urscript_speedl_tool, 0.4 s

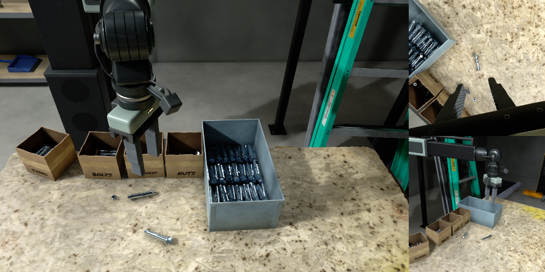R -111 449 436, -1 100 0, -41 0 -91, 46. Camera 733, 1 66 75, 100 -1 0

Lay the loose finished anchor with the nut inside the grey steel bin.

speedl(in_tool([0.000, 0.000, 0.099, 0.00, 0.00, 0.00]), a=5)
rq_move(148)
